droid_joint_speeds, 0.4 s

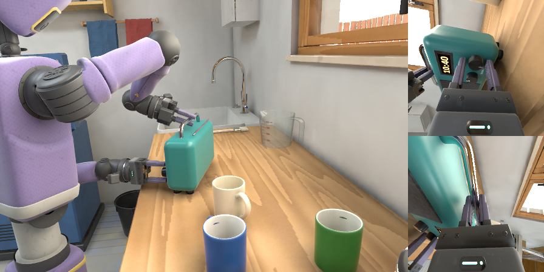R joints 118 22 -134 114 -115 110 66, 383 -219 183, 40 -84 -37, 10 -36 93, 12. L joints 10 4 -51 92 92 -24 9, 270 -184 56, 26 -97 0, -5 -1 -100, 37. Torso joints 408. Camera -326 -670 372, 83 48 -28, 48 -87 -6

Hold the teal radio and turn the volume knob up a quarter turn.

[0.00, 0.00, 0.00, 0.00, 0.00, 0.00, 0.00, 1.00, -0.02, 0.19, -0.04, 0.17, 0.09, 0.05, 0.73, 0.46, 0.001]
